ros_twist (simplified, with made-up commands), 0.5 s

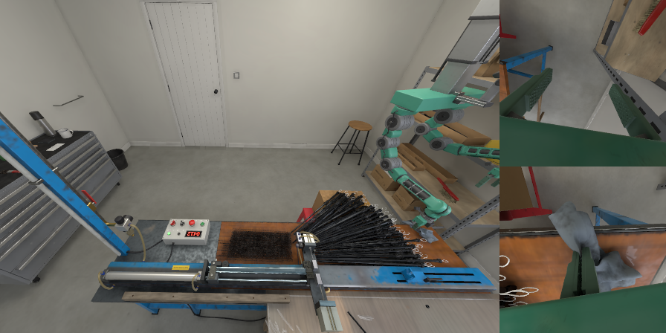R 498 -261 718, 1 1 -100, 4 100 1, 2. L 441 240 974, 0 0 -100, 20 98 0, 104. Base. Camera 804 -1528 1782, -74 20 -64, 25 97 1

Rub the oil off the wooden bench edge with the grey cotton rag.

right_twist: {linear: {x: 0.028, y: 0.068, z: 0.000}, angular: {x: 0.00, y: 0.00, z: 0.00}}
right_gripper: {position: 0.000}
left_twist: {linear: {x: 0.000, y: 0.000, z: 0.000}, angular: {x: 0.00, y: 0.00, z: 0.00}}
left_gripper: {position: 0.104}
cmd_vel: {linear: {x: 0.000, y: -0.001}, angular: {z: -0.003}}
